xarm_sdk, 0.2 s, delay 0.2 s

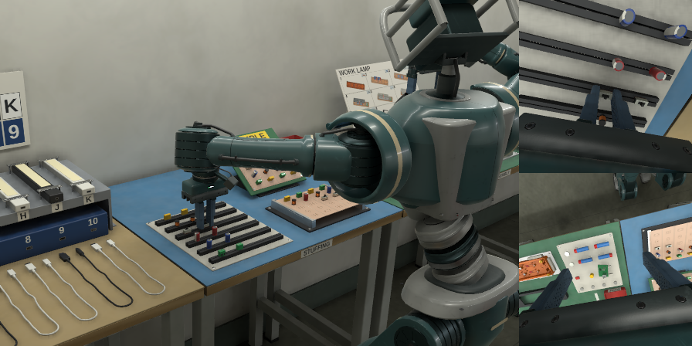R 311 -332 309, 0 0 -100, 0 100 0, 110. L 498 269 23, 0 0 -100, -1 100 0, 19. Base. Camera -688 1099 732, 71 -60 -37, -64 -77 3
right.set_servo_cartesian([311.2, -331.9, 309.3, 180.0, 0.0, 180.0])
right.set_gripper_position(850)
left.set_servo_cartesian([497.9, 268.7, 23.4, 179.9, -0.2, -179.7])
left.set_gripper_position(149)
base.move(0.0, 0.0, 0.0)

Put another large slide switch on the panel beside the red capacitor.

left.set_servo_cartesian([497.7, 268.0, 34.9, 179.9, -0.2, -179.7])
left.set_gripper_position(129)
base.move(-0.1, 0.1, 0.0)
